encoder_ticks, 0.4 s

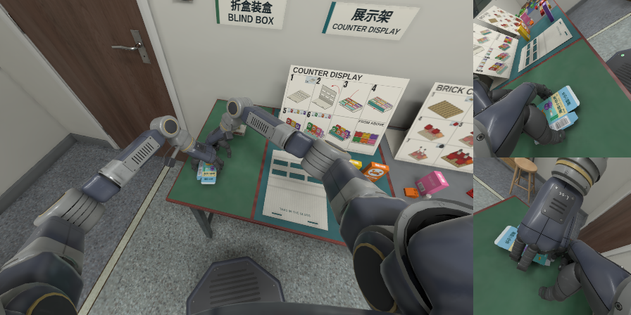R joints 12 62 -67 51 77 -72 -41, 560 -15 21, -16 -12 -98, 28 94 -17, 44, tips 15 6 124, 15 86 126, 6 44 74, -10 41 66, -21 39 60. L joints 24 57 -72 67 83 -77 -66, 499 42 18, 1 7 -100, 16 98 7, 69, tips 15 -6 124, 24 -90 125, 7 -90 125, -10 -40 61, -21 -40 55. Torso joints 543. Base. Camera 106 -12 615, 58 -10 -81, -16 -99 0
2181,2758,1289,2627,2926,1232,1586,44,15,6,124,15,86,126,6,44,74,-10,41,66,-21,39,60,2325,2695,1229,2812,2988,1174,1300,69,15,-6,124,24,-90,125,7,-90,125,-10,-40,61,-21,-40,55,543,0,0,2048

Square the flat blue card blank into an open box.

2180,2758,1288,2625,2925,1232,1586,44,15,6,124,14,88,125,6,43,74,-10,41,67,-21,39,61,2343,2676,1255,2801,3024,1171,1254,67,16,-7,124,24,-88,125,7,-89,125,-10,-40,63,-21,-40,58,542,0,0,2048
